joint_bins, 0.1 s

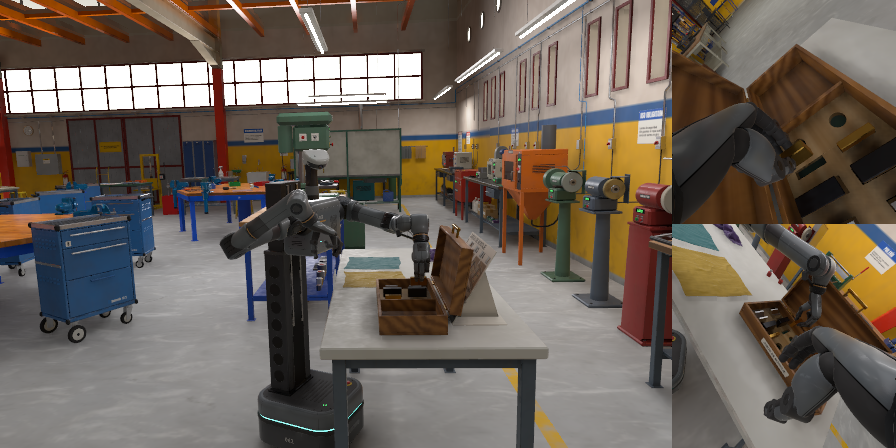R joints -35 69 65 127 117 -91 -30, 342 -419 1046, 1 1 -100, 65 76 1, 60, tips 17 9 124, 27 85 125, 6 85 125, -13 40 67. L joints 76 13 -56 69 70 -70 -1, 615 -160 921, -5 11 -99, -41 90 12, 8, tips 17 -35 123, 25 -59 125, 6 -59 124, -14 -43 56. Torso joints 581. Base. Camera 1220 -2008 1429, -46 88 -15, 89 46 -3

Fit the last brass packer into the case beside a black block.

128 128 128 128 128 128 128 158 128 128 128 128 128 128 128 128 128 128 128 128 127 128 127 128 127 129 128 0 128 128 128 128 128 128 128 128 128 128 128 128 128 128 128 128
